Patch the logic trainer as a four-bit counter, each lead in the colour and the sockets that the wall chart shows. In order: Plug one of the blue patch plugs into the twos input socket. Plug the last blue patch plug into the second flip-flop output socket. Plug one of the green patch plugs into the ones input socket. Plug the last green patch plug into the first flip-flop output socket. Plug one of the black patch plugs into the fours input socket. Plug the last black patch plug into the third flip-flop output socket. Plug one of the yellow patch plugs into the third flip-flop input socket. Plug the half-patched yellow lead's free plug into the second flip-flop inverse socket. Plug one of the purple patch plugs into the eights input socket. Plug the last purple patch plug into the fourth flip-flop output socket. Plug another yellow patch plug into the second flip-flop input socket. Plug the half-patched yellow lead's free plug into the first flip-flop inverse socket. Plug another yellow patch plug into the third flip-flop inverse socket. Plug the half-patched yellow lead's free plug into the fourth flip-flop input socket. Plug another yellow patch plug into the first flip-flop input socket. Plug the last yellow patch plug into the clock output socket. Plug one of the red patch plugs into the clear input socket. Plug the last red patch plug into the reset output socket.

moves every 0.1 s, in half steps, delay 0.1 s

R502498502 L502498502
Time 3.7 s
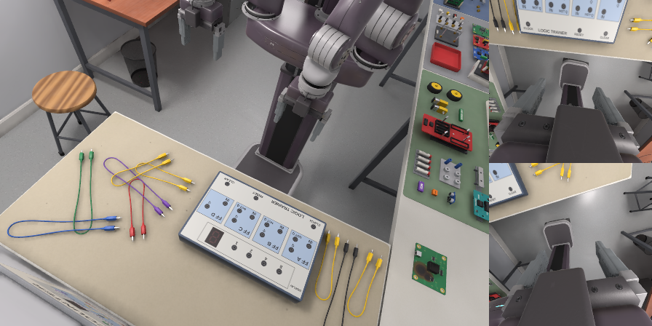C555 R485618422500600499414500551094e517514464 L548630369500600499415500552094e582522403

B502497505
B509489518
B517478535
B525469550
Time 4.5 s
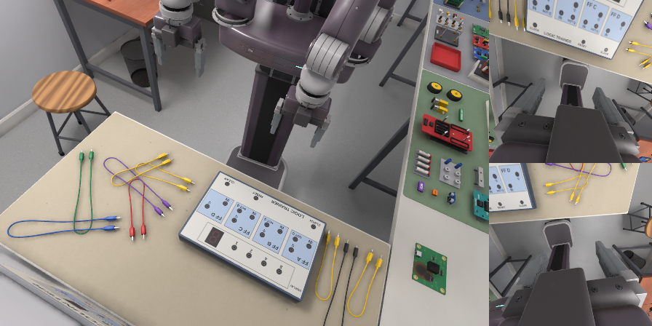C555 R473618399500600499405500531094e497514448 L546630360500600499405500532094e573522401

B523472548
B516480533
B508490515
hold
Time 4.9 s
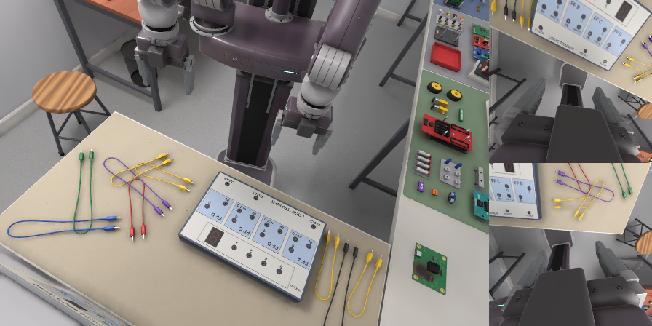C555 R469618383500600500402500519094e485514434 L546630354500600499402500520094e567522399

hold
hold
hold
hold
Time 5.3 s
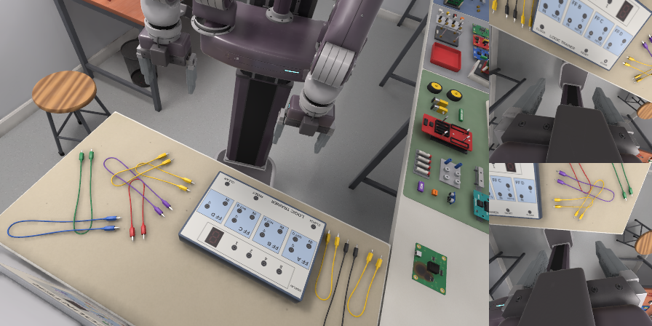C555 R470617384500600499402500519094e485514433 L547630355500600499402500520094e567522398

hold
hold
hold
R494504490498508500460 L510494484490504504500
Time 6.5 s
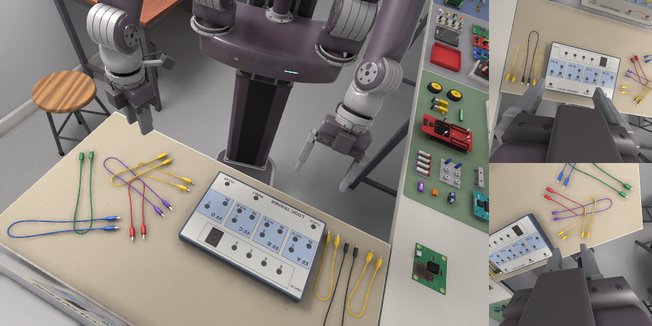C555 R454629358501600494427505568038e474526412 L556624327478587457410498543094e577523400

R442540410492558496500
R444540410490558496500 L500498500498500500500
R444538410490556496500
R450534420492550496500
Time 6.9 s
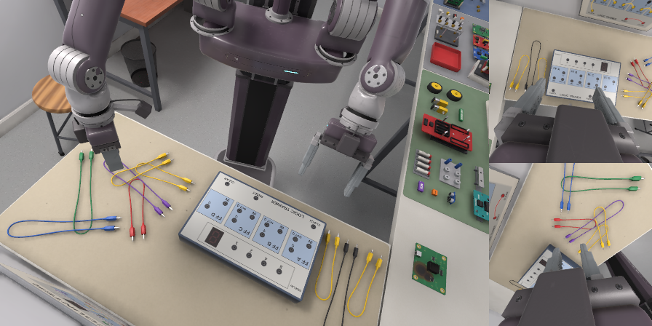C555 R443637340501599490458510590038e465540398 L557623325476585453411500545094e579526402

R458530434492542496500
R468520450494532496500
R480512466494522498500
R490504482496512500500
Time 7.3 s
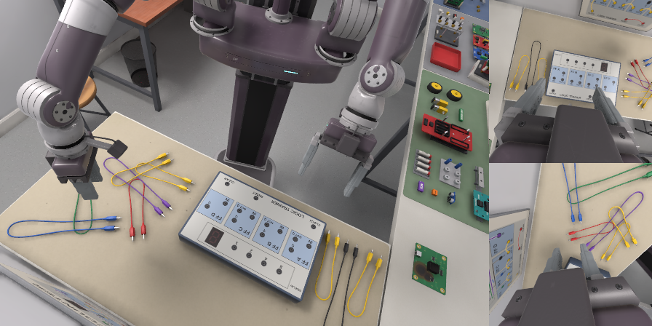C555 R433644324501599486490514599038e459556389 L557623325476585453411500545094e579526402

R498500494
hold
hold
hold
hold
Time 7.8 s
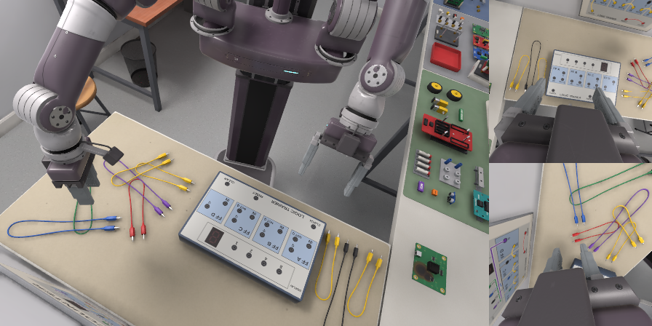C555 R432645322501599485494515599038e458559388 L557623325476585453411500545094e579526402

R502496504
L502498504
hold
hold
hold
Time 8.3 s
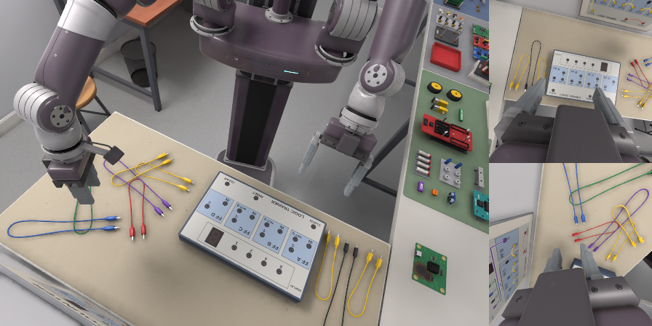C555 R432645323501599485494515599038e458558388 L557623325476585453411500545094e579526402

hold
R502502502 L500504502
R502514502e500518498 L500514502e500518500
R502526502e500532500 L502526504e500532500
R500538502e500542500 L502538504e500540498
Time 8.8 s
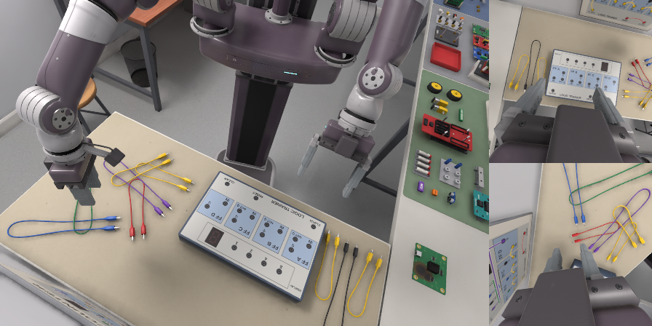C555 R432648323501599485494515599038e458559388 L557625325476585453411500545094e579527402

R500546502e498546498 L502548502e500548494
R502546502e498546498 L502548502e500548496
R502544502e500546498 L502544502e500546498
R502540502e500546500 L502540502e500544498
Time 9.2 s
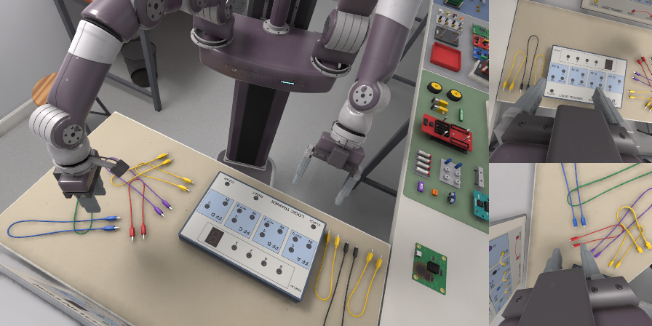C555 R432657323501599485494515599038e458569388 L557636325476585453411500545094e579537402

R500538504e500544500 L502538502e500542498
R500538504e500544500 L500540502e500542498
R502540502e500546500 L500540502e500544498
R502542502e500548498 L502542502e500544498
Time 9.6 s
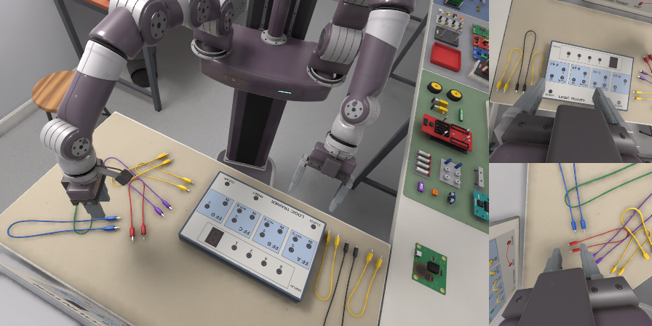C555 R432667323501599485494515599038e458578388 L557645325476585453411500545094e579546402

R502544502e500548498 L502544502e500546496
R500542502e500546498 L502544502e500546496
R500540502e500544498 L502540502e500544498
R502536502e500542500 L502536502e500540498
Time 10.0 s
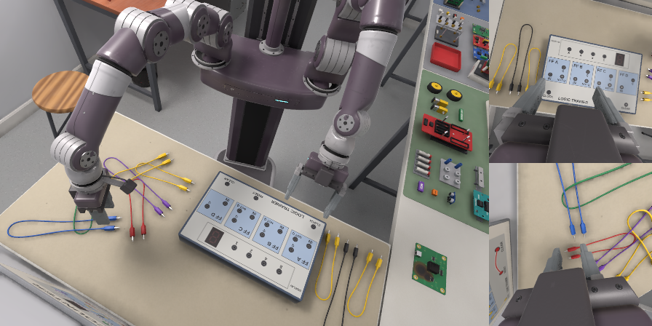C555 R432677323501599485494515599038e458588388 L557655325476585453411500545094e579556402

R502538502e500544500 L500538502e500540498
R502534502e500542500 L500536502e500540498
R500528502e500538502 L502530502e500534500
R500514502e500524500 L502516502e500520500
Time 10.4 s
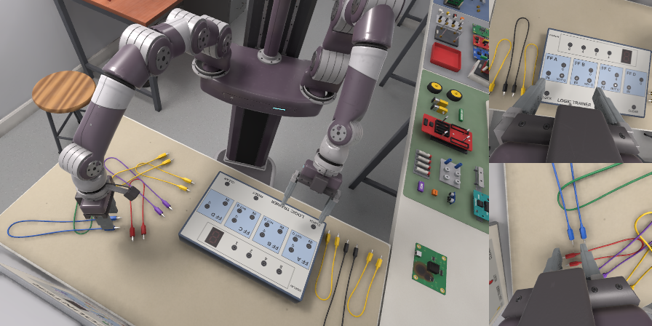C555 R432685323501599485494515599038e458597388 L557663325476585453411500545094e579565402

R502502502
hold
hold
hold
hold
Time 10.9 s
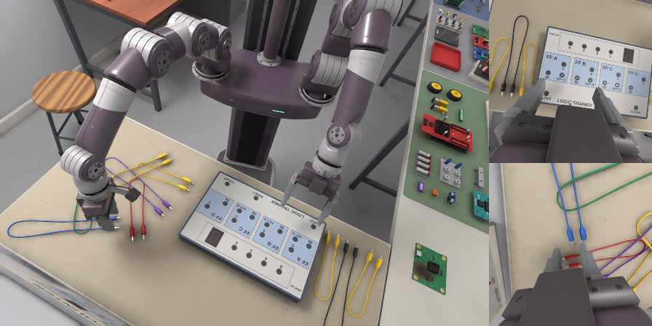C555 R432686323501599485494515599038e458599388 L557664325476585453411500545094e579567402

R508512502500500500481
R516528502500498500500
R518536502500496500500
R516538502498496500500
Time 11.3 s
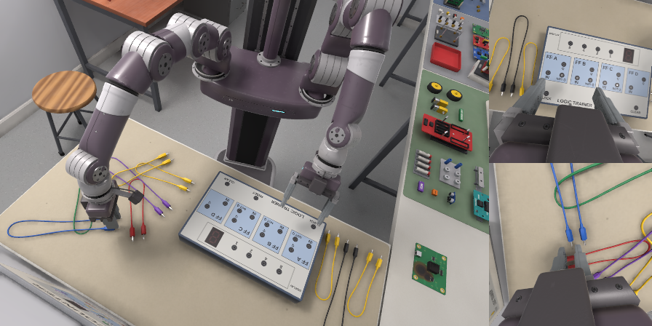C555 R434690323501599485493515599019e459600387 L557664325476585453411500545094e579567402

R510532500498496500500
R506528500
R504524498
R502522498
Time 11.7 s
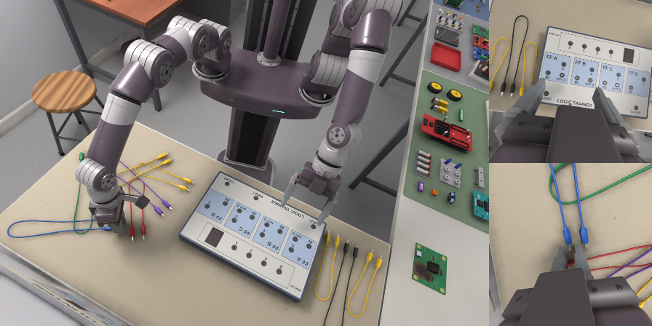C555 R436697322501599484490516598019e459604386 L557664325476585453411500545094e579567402

R500512500
R500510502
hold
hold
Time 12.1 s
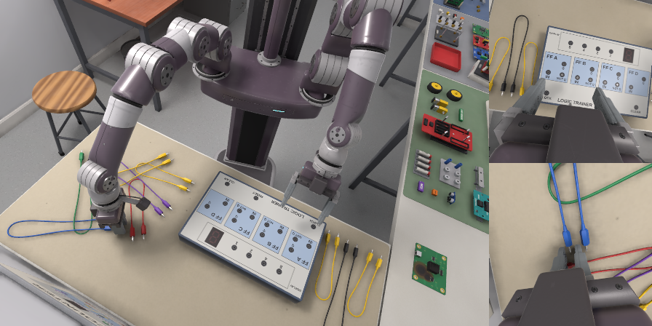C555 R436698322501599484490516598019e459606385 L557664325476585453411500545094e579567402

R500510500500500498481 L484496494500502502496
L464494484498506502500
L442492472496508502500
R500504500 L428490464494510504500
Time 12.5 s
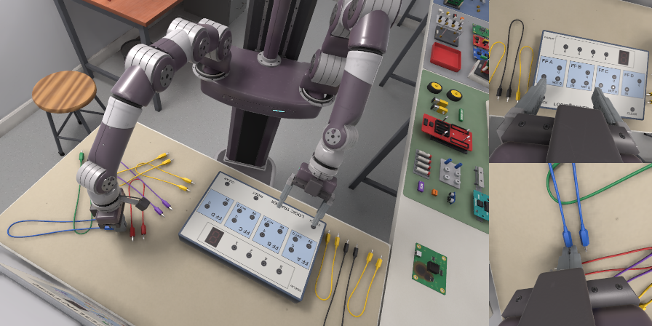C555 R436699322502599485491515598003e459607385 L552663323474584453412500547090e578568400

R500490500 L422488462494512504500
R500470500 L424488464494512504500
R500442502498498502500 L440488474494510504500
R500422504496492504500 L460488484
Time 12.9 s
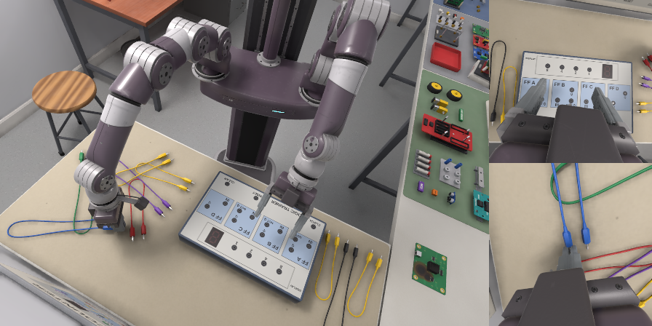C555 R436695322502599484490516598003e459605386 L536662314469582452416500554090e572570394

R498414504492476508500 L482492494498504502500
R492410502486458514500
R486402500480438524500
R484394500476422534500
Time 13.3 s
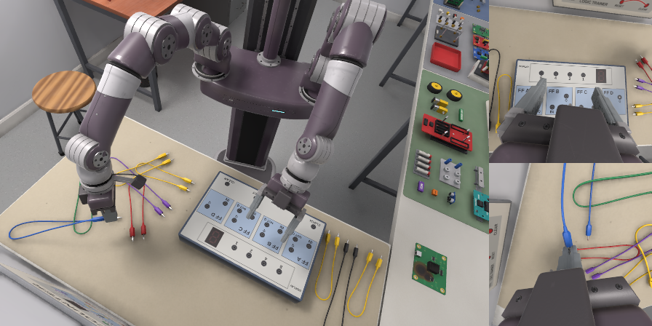C555 R434677322498597476466522591003e461592391 L532661313467581452417500556090e569571392

R482390500474418540500
R482390502476422544500
R482388502478436544500 L500498502
R484386502478450538500
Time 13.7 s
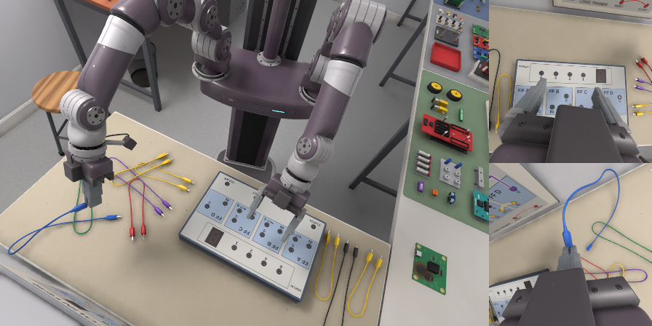C555 R430653322490588454416517552003e464576403 L532661313467581452417499556090e569571392

R482384502476470528500 L502498502
R480382502474486518500
R476380504472500508500
R474380506470508500500
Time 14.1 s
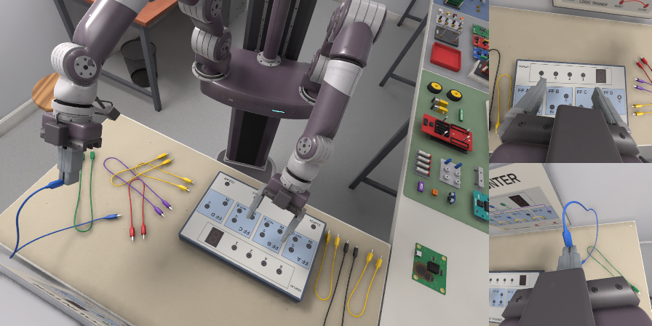C555 R426628322484575436406508533003e468565415 L532661313467581452417499556090e569571393

R474378508470510498500
R476378508470508498500
R476376506470508498500
R476378506470508496500
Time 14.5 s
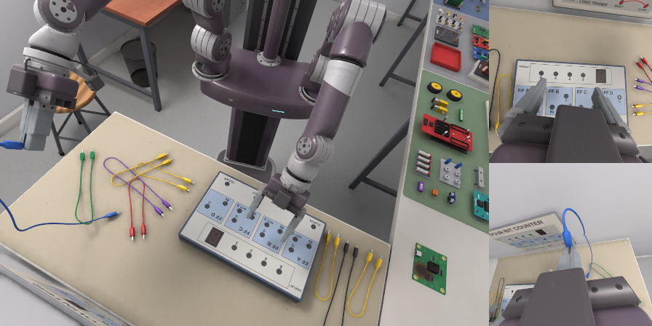C555 R420601324481560422408518536003e470560424 L532661313467581452417499556090e569571392

R478378506470508496500
R480378506468506496500
R484388508472506496500
R484406508476504498500
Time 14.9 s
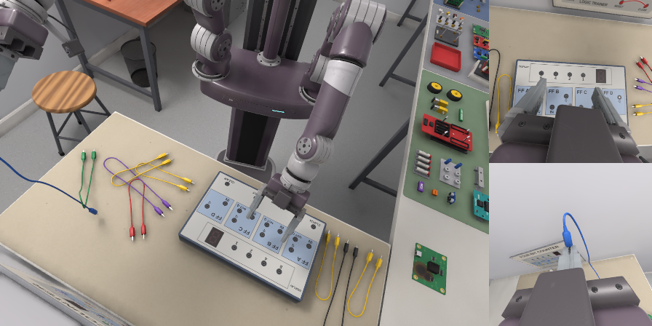C555 R415576325478542412411529536003e471557429 L532661313467581452417500556090e569571392

R486428506482502498500
R488452506488502498500
R490476506492502500500
R494490506
